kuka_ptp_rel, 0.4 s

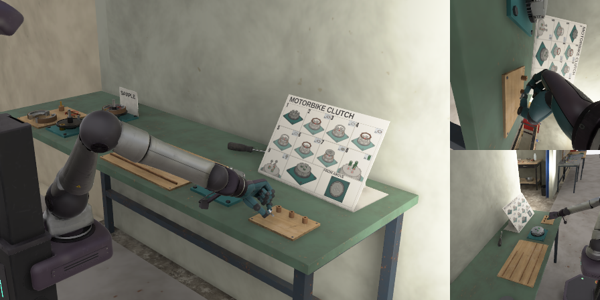R joints 95 42 60 105 35 4 -141, 502 -384 31, 40 -63 -67, 85 52 1, 6, tips 18 32 106, 18 60 109, 6 45 63, -10 43 56, -22 41 51. Torso joints 541. Base. Camera -635 -1314 787, 66 66 -36, 70 -71 0

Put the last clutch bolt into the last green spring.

PTP_REL {A1 -16.62, A2 -3.05, A3 -21.62, A4 -13.78, A5 -7.01, A6 24.68, A7 23.81}
GRIP(0.0)
